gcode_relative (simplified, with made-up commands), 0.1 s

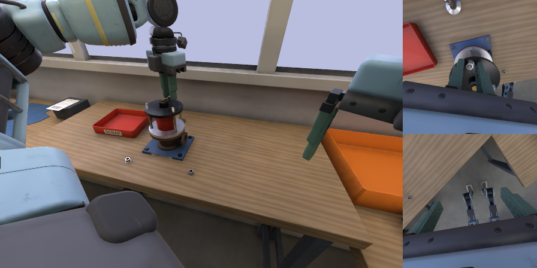R 432 17 207, 0 0 -100, 0 -100 0, 110. L 465 469 166, 0 0 -100, 7 -100 0, 22. Camera 203 63 357, 57 58 -58, 71 -70 0

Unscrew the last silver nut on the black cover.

T2 G91 G1 X0.0 Y0.0 Z0.0 A-0.1 B0.1 C-12.5 S22.4
